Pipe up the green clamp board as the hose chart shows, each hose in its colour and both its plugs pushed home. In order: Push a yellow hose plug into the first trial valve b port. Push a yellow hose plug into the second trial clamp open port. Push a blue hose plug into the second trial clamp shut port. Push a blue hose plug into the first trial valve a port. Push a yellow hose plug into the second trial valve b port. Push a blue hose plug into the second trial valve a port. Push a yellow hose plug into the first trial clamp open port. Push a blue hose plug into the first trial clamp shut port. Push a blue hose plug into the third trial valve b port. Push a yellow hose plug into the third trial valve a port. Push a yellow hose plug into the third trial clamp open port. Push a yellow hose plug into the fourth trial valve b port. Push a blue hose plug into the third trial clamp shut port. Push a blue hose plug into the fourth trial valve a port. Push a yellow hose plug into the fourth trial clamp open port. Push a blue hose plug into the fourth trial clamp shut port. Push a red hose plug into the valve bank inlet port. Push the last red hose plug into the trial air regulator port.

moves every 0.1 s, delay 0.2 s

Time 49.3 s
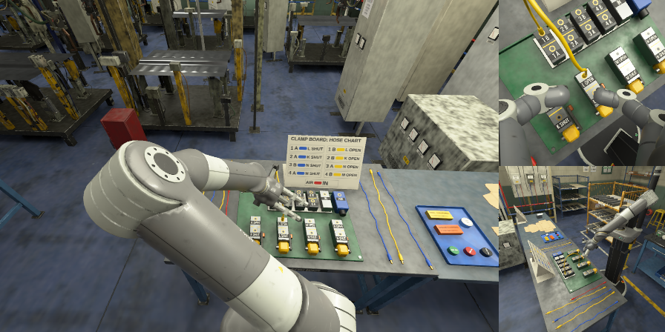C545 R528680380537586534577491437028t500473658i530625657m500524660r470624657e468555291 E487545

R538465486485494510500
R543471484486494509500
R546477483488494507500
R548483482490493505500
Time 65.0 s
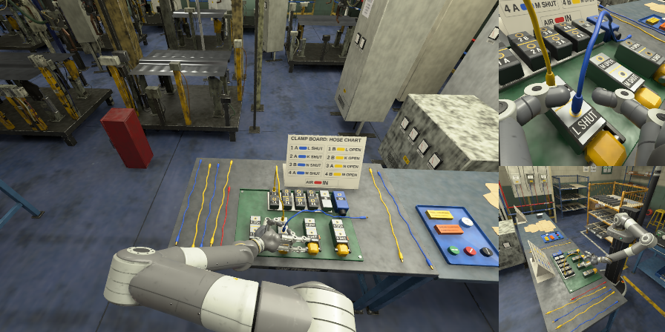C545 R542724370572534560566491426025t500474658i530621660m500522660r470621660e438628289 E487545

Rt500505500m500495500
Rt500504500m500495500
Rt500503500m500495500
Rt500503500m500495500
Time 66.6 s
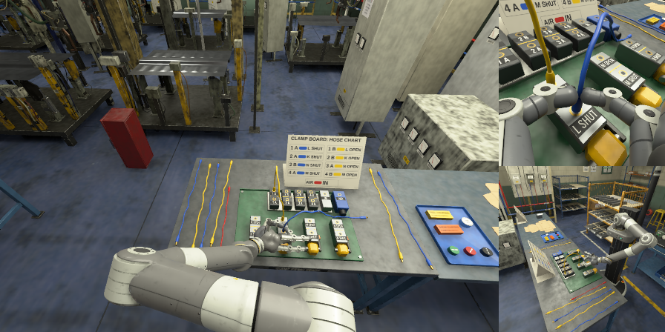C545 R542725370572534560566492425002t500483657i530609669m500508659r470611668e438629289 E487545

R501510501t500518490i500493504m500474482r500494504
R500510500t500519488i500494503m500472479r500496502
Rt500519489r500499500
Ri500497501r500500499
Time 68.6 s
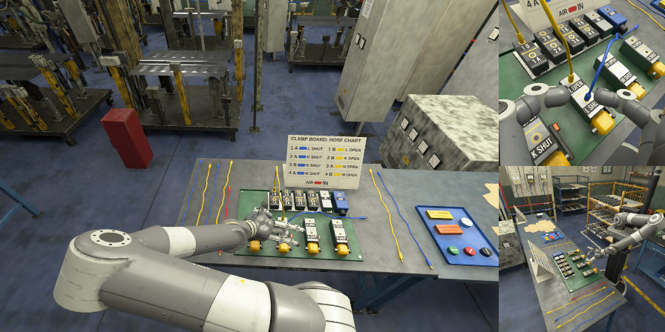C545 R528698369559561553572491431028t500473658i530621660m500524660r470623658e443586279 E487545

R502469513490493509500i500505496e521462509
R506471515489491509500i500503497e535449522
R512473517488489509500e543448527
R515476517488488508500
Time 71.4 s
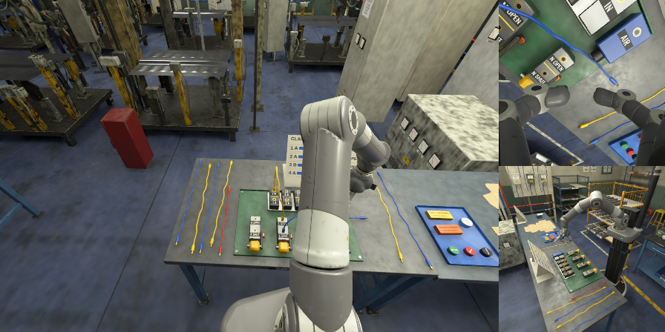C545 R615700388504600503563495578027t500473658i530622659m500524660r470623659e546571344 E487545

R536533501499482498500
R531531504500482497500
R527529507500482496500
R524528509500482496500
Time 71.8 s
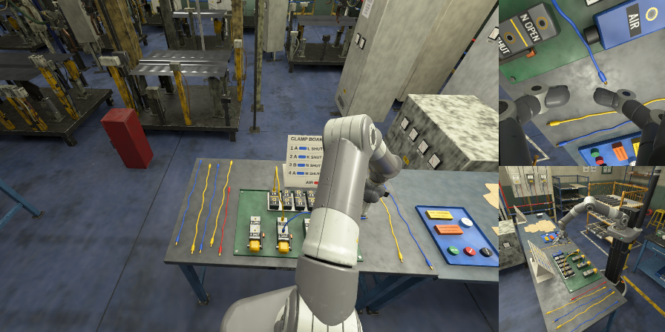C545 R631715388506600502539496592027t500473658i530622659m500524660r470623659e561583347 E487545

R521528510500483496500
R518528511500483496500
R515527511500485496500
R511527510501488496500
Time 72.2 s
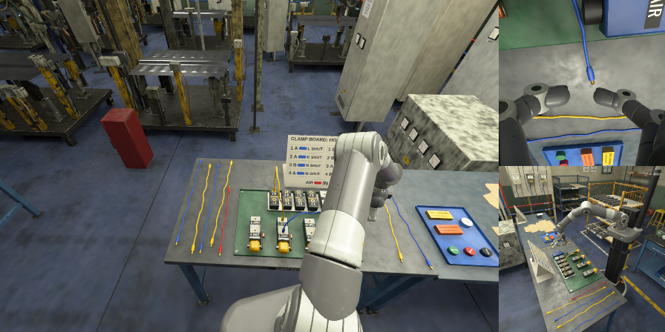C545 R641728392510599503512496599027t500473658i530622659m500524660r470623659e570596348 E487545

R507524508501491497500
R503521505501494498500
R501514503
hold
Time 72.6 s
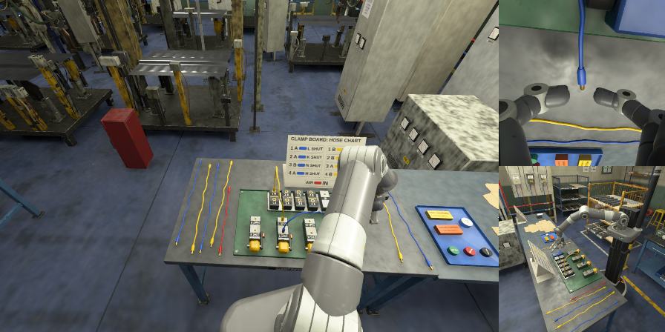C545 R645739395513599504498496600027t500473658i530622659m500524660r470623659e575606348 E487545

R500500501
hold
hold
R500506500500498501500
R500512499499496503500
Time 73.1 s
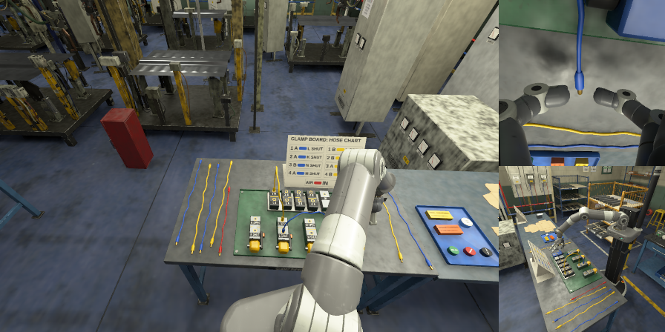C545 R645740396513599505497495600027t500473658i530622659m500524660r470623659e575607348 E487545

R500516499499496504500
R500515500499497505500
R500512499499497504500
R500509500500498503500
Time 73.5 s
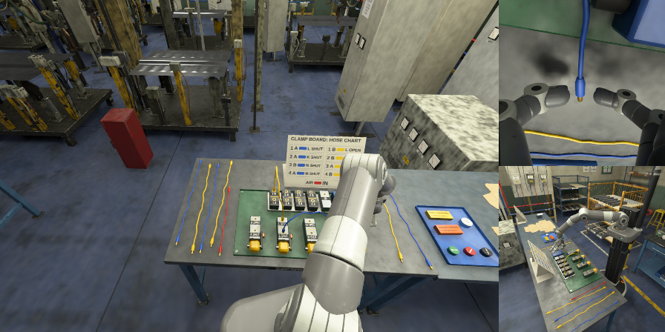C545 R645745396508600504493496600027t500473658i530622659m500524660r470623659e580614347 E487545

R500505500
hold
R500500500500499500500
hold
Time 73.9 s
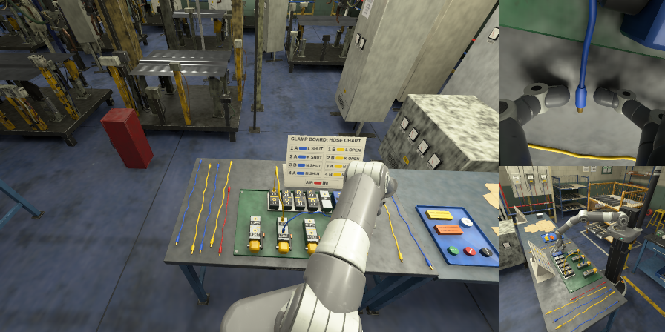C545 R645749395505600504490497599027t500474658i530622659m500524660r470623659e582617346 E487545

R500500500
Rt500504500i500503497m500496500r500502498
Rt500505500m500495500
Rm500495500
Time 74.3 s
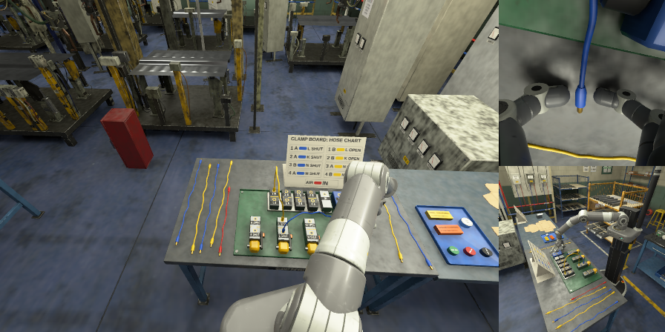C545 R645749395505600504490497599026t500474658i530622659m500523660r470623659e582617346 E487545

Rt500503500i500503497m500495500
Rt500503500m500495500
Rt500503500m500495500
Rt500503500m500495500
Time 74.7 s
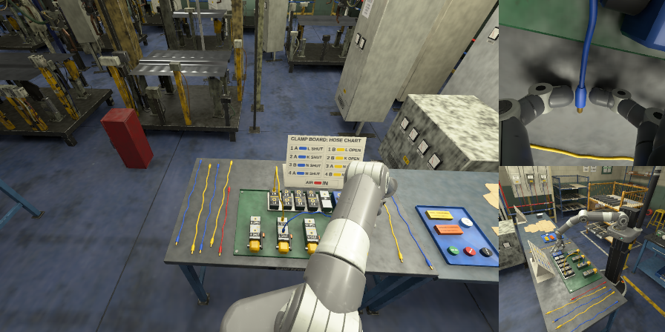C545 R645749395505600504490497599015t500479658i530621660m500517660r470622660e582617346 E487545

Rt500504500m500495500
Rt500499500m500499500
Rt500506496i500502498m500489493r500501499
Rt500513492i500498501m500478485r500497502
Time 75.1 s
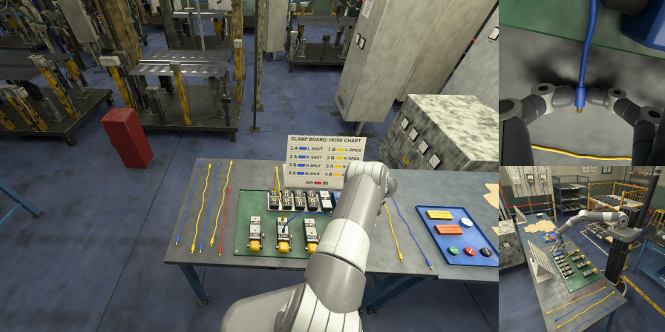C545 R645749396505600504490497599010t500481658i530621660m500514661r470622660e582617346 E487545

Rt500518488i500495504m500472479r500494505
Ri500494505m500474482r500493506
R500498499t500518490i500494504m500473482r500494504
R501489498i500494504r500495503e496492502
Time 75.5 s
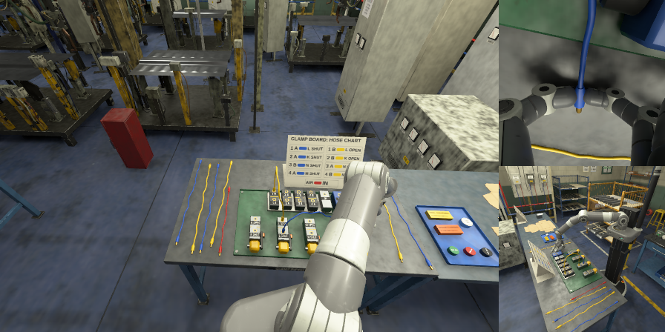C545 R645749396505600504490496599006t500482656i530615665m500511658r470614666e582616346 E487545

R501478497500501500500r500495503
R500465497500502501500i500493504m500472481r500493504
R498456496499503502500i500493504r500492504
R490452501499506505500i500493504r500493504
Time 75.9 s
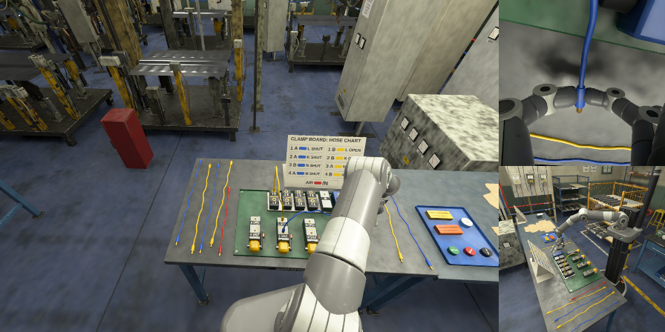C545 R645740394504600504491496600005t500483657i530608670m500512659r470607670e580608346 E487545

R481455508500510508500i500493503r500494503
R471463514500511511500i500495503r500494503
R462472517500511514500i500495502r500496502
R456479517501509515500i500495502m500472480r500496501
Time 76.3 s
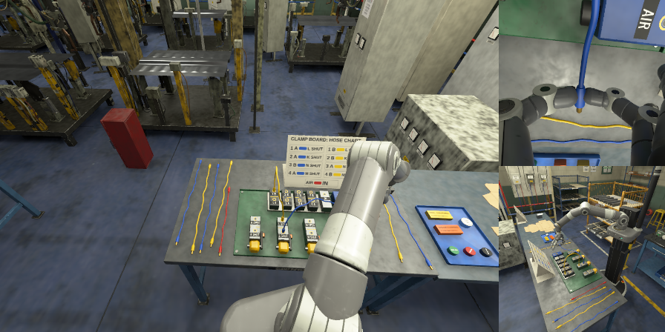C545 R637721397494600505504495600005t500483657i530600674m500512659r470598675e577595344 E487545

R453482515501506516500
R452483512502503517500e498493498
R453483510503501517500
R452484509503499517500
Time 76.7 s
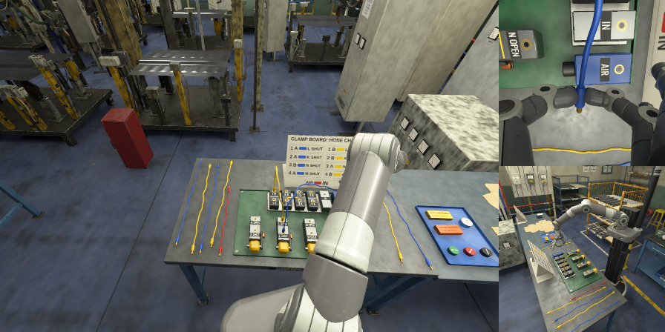C545 R617712404473596509515495599005t500483657i530595676m500512659r470594676e575590344 E487545

R451485508502498518500
R450487506502498518500
R451489507503498518500
R451495508503499519500
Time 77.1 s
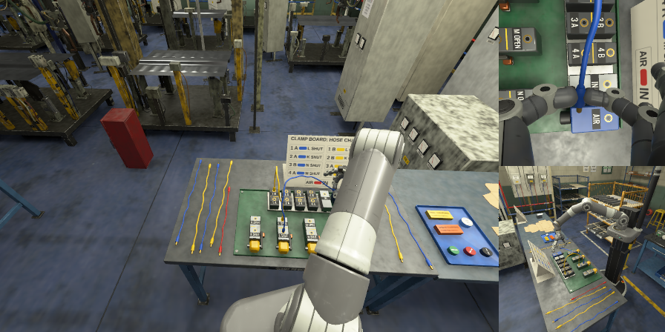C545 R595705408450586512514494599005t500483657i530595676m500512659r470594676e575586342 E487545

R452503508503500520500
R454513510504503519500
R456521512504506518500
R456525511504506516500e507529506
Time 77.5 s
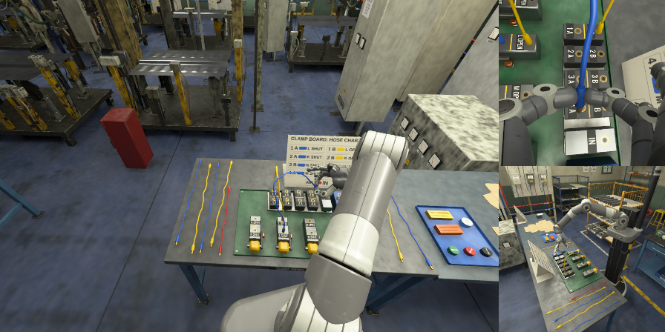C545 R574705412429569517516493598005t500483657i530595676m500512659r470594676e578591342 E487545

R455525510504506514500e501526507
R451519508504504511500
R448511504503501509500
R450506501503500508500
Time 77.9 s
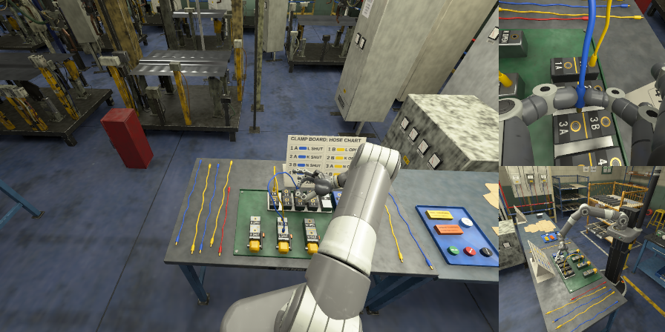C545 R554715416418551525525492596005t500483657i530595676m500512659r470594676e579602345 E487545

R455506500502499506500
R462509500501498505500
R470512500501498504500
R482515499
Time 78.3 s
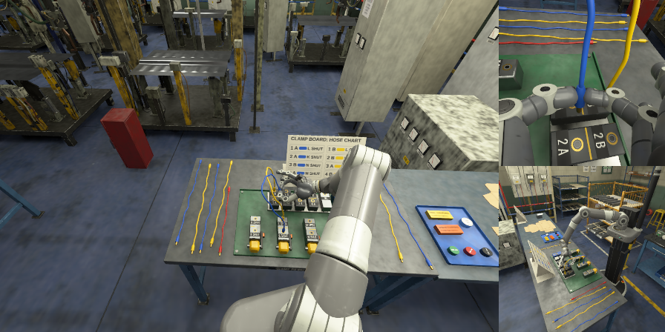C545 R534718417413542525524492597005t500483657i530595676m500512659r470594676e576606348 E487545

R491515500501499501500
R497510500
hold
hold
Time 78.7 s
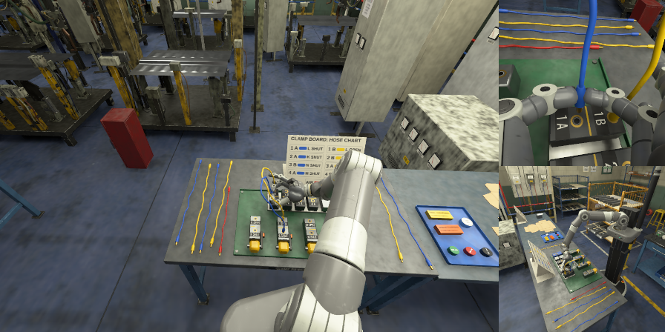C545 R528723417412540524522491597005t500483657i530595676m500512659r470594676e575612349 E487545

hold
hold
hold
R501501499
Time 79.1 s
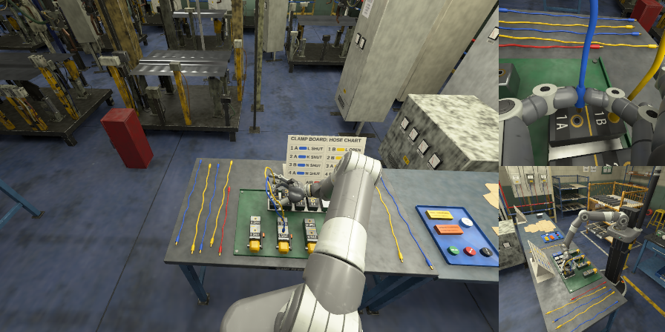C545 R528723417412540524522491597005t500483657i530595676m500512659r470594676e575612349 E487545

R505504497t500515492m500475483
R508507497t500514493m500476485
R506507498t500513493m500478486
R501506500m500479486
R498506501t500512493m500480487
